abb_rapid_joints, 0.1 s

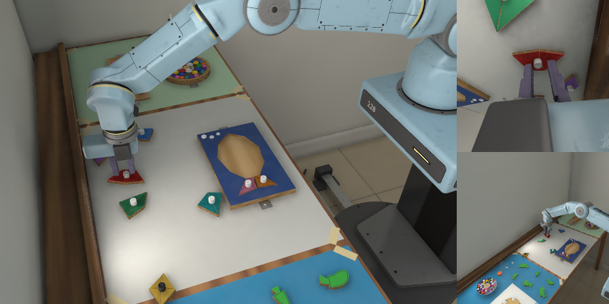R joints 11 75 9 47 -29 69 -102, 751 -86 32, 0 1 -100, 99 -17 -1, 22. Torso joints 539. Base. Camera 774 637 690, -24 -71 -67, -94 33 -1
MoveAbsJ [10.6,74.8,9.5,47.1,-29.2,69.4,-102.0], vmax, fine, tool0;
g_MoveTo 22.0;
Set_torso [539.2];
Set_base [0.0,0.0,0.0];

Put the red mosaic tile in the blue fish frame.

MoveAbsJ [10.6,75.5,9.5,46.7,-29.2,69.0,-101.8], vmax, fine, tool0;
